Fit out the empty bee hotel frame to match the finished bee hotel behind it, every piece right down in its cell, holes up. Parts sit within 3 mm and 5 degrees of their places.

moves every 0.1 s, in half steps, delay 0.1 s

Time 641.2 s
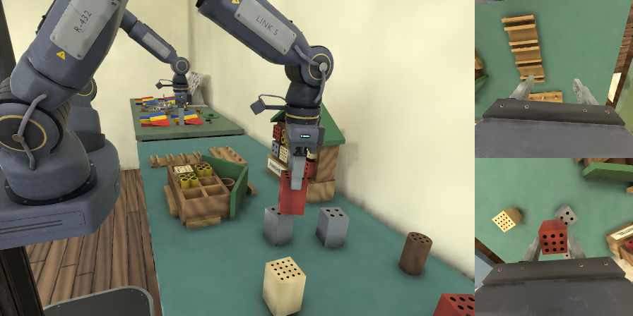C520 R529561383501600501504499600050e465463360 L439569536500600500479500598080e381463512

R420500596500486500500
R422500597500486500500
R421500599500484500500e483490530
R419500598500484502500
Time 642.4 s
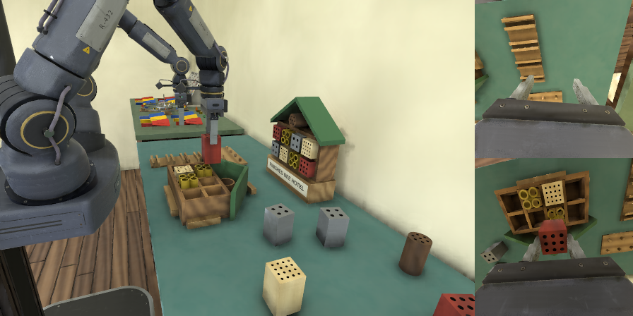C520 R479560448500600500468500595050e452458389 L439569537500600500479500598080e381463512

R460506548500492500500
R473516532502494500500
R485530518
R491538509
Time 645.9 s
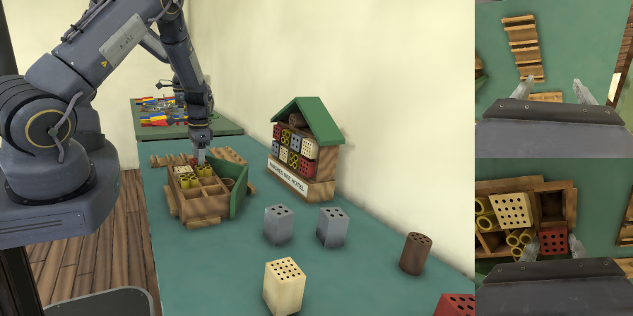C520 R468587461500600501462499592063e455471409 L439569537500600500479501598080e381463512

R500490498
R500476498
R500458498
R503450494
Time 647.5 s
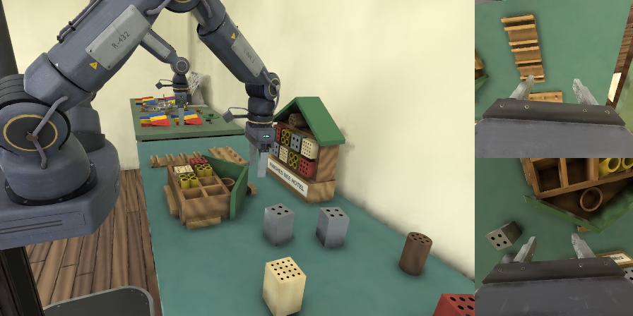C520 R518575423500600500474500597072e470470381 L439569537500600499479501598080e381463512

R602502421500508500500
R602500421500508498500
R599500425498508498500
R595502428498508500500
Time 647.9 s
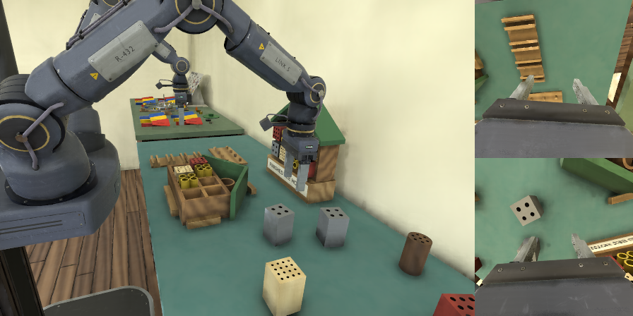C520 R541575405500600500480500598072e478478373 L439569536500600500479500598080e381463512

R581502438500506500500
R565502448500506498500
R547502463
R528508476
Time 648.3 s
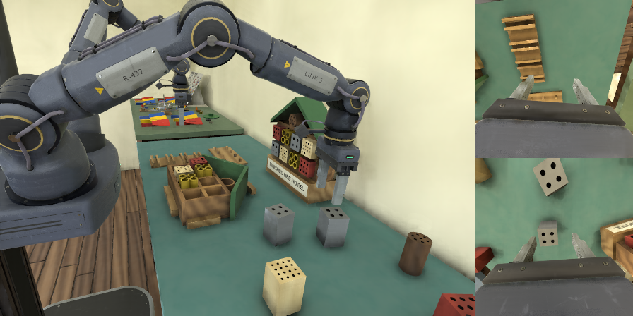C520 R557575393500600500485500599072e486491370 L439569536500600500479500598080e381463512

R516522486500502500500
R507536493
R503534496
R500524498
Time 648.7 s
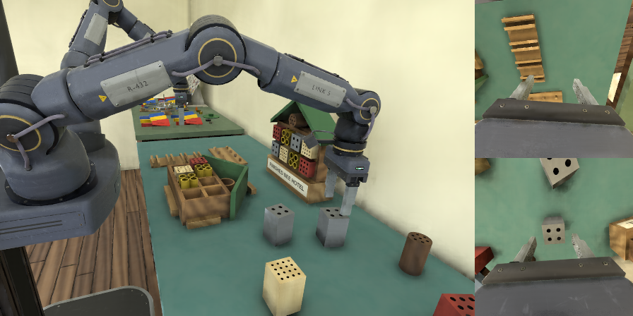C520 R561580390499600500486500599072e489498370 L439569536500600500479500598080e381463512

R498512500
hold
hold
hold
R498508498
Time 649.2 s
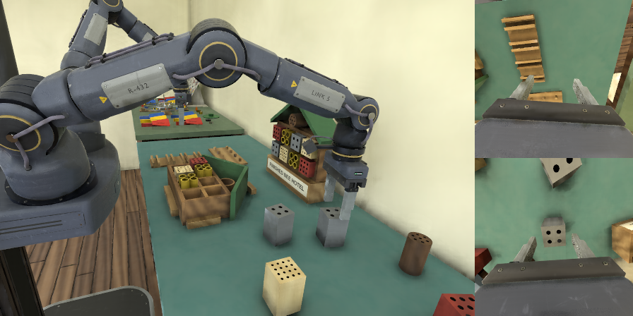C520 R561582390500600500486500599072e489499370 L439569536500600500479500598080e381463512

R498514498
R498524500
R500530500
R498524498
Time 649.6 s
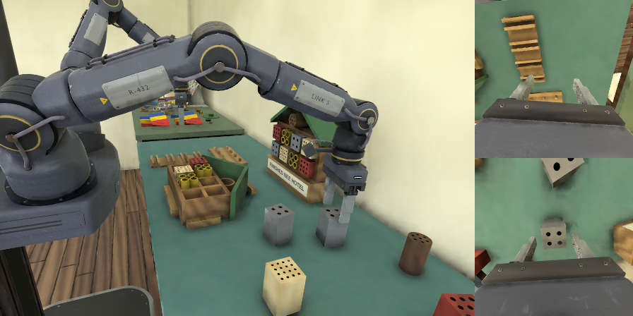C520 R561585390500600500486500599072e490500370 L439569536500600500479500598080e381463512

R498516498500500498470
R498508500
hold
hold
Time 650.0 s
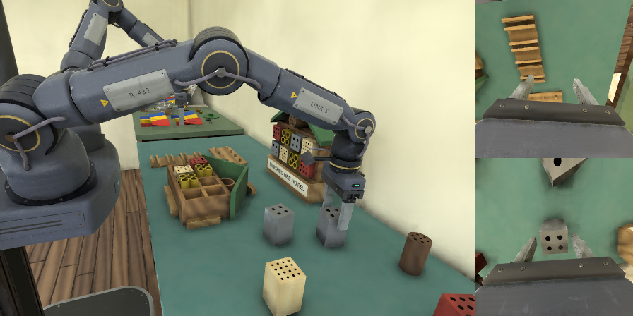C520 R561589390500600500486500599064e490502370 L439569536500600500479500598080e381463512

hold
hold
hold
R498490500
R498476500
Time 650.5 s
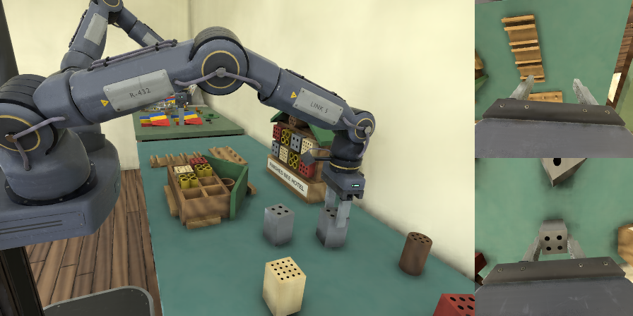C520 R561589390500600500486500599050e490502370 L439569536500600500479500598080e381463512

R491450505
R480428511500498500500
R460416522500496500500
R440414535500496500500
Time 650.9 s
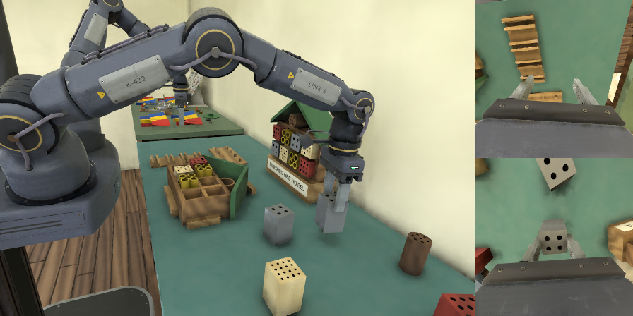C520 R558577392500600500485500599050e488495370 L439569536500600500479500598080e381463512

R417424547500496500500
R399438559500494502500
R390460563500492502500
R389482563500492500500
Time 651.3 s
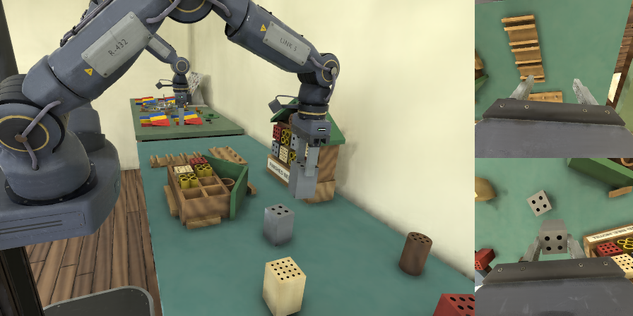C520 R539562404501600500481500598050e476475370 L439569536500600500479500598080e381463512

R388494565500492500500
R386498567500492502500e460464510
R390500563500494502500
R386500565502494500500
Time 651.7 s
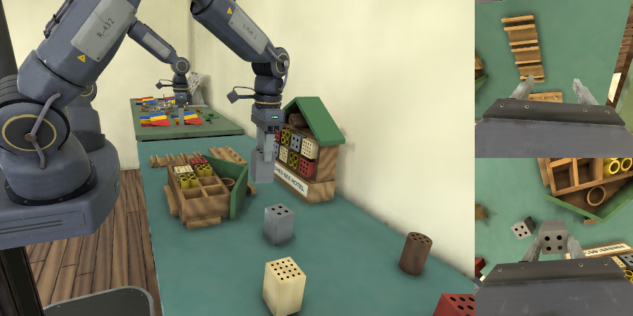C520 R515561418500600499475501597050e465464373 L439569537500600500479500598080e381463512

R390498563502492500500
R386500565500492502500
R390500565500492500500
R386500567500492500500
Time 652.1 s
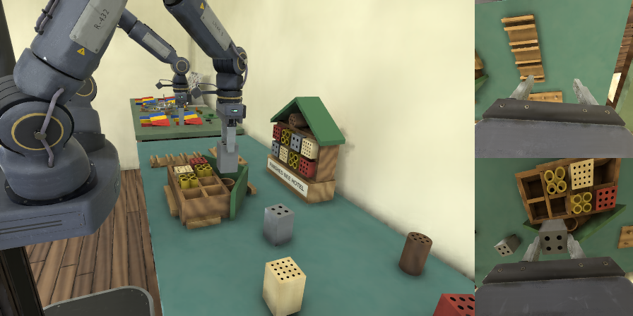C520 R491561433500600500470500595050e457458378 L439569537500600500479500598080e381463512

R388498565500492500500
R395500560500494500500
R406500554500494502500
R420500544500494502500
